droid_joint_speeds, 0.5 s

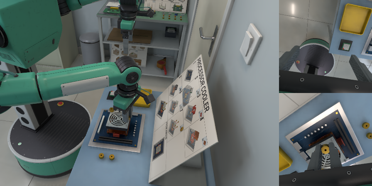R joints 95 34 -95 79 -86 89 -129, 694 -207 101, 1 -1 -100, -10 -99 1, 16. L joints 108 30 -92 99 107 -95 84, 560 94 225, 0 0 -100, 26 -97 0, 110. Torso joints 507. Camera 909 -684 675, -26 71 -66, 93 37 4

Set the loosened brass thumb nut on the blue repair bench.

[-0.04, 0.17, -0.04, -0.24, -0.02, -0.05, 1.52, 0.92, -0.02, 0.00, -0.01, 0.01, -0.01, 0.02, 0.00, 0.00, 0.011]
